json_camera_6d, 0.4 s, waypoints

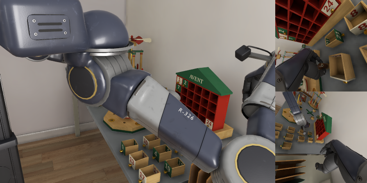R 321 45 615, -3 93 37, 8 -36 93, 22, tips 15 21 124, 15 73 126, 7 43 74, -10 40 66, -21 39 59. L 129 167 1041, -36 74 57, -61 27 -75, 8, tips 15 -31 124, 15 -64 125, 6 -44 67, -10 -41 60, -22 -41 54. Base. Camera 568, 4 -93 -37
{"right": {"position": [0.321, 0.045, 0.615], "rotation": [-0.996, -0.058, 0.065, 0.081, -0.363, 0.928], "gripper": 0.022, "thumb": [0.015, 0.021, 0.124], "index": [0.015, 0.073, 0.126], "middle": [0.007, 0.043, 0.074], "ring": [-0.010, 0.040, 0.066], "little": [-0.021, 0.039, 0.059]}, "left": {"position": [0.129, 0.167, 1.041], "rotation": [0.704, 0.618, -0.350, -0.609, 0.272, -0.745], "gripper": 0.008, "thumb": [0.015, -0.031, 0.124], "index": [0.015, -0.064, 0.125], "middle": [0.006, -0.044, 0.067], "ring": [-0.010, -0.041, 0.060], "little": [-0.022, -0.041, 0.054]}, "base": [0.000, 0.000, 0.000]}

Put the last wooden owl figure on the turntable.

{"right": {"position": [0.320, 0.045, 0.615], "rotation": [-0.996, -0.058, 0.065, 0.081, -0.363, 0.928], "gripper": 0.022, "thumb": [0.015, 0.021, 0.124], "index": [0.016, 0.073, 0.125], "middle": [0.007, 0.043, 0.074], "ring": [-0.010, 0.040, 0.065], "little": [-0.021, 0.039, 0.059]}, "left": {"position": [0.130, 0.144, 1.032], "rotation": [0.705, 0.617, -0.350, -0.609, 0.273, -0.745], "gripper": 0.000, "thumb": [0.015, -0.037, 0.123], "index": [0.016, -0.058, 0.124], "middle": [0.006, -0.045, 0.067], "ring": [-0.010, -0.041, 0.060], "little": [-0.021, -0.040, 0.055]}, "base": [0.000, 0.000, 0.000]}
